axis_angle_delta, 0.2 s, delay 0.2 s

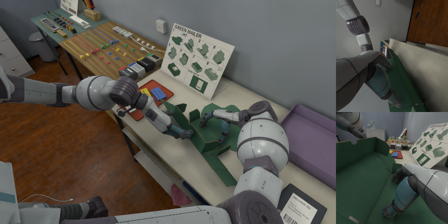R 710 -50 27, -46 10 -88, 9 99 7, 95, tips 22 0 153, 30 115 155, 6 115 154. L 566 4 161, 74 -8 -67, 11 99 0, 110, tips 21 7 153, 30 -123 155, 6 -123 154. Base. Camera 295 -381 778, 33 57 -75, 81 -58 -7

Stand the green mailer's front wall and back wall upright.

right position: 0.0 -0.1 -1.7; rotation: -0.86 0.28 -0.43 1.1; gripper: 9.3; thumb: -0.9 0.5 0.0; index: 0.0 0.0 0.0; middle: -0.7 0.5 0.2
left position: 4.5 -0.5 1.3; rotation: 0.12 0.99 -0.01 15.1; thumb: 0.0 0.0 0.0; index: 0.0 0.0 0.0; middle: 0.0 -0.1 0.0
base: 0.0 0.0 0.0
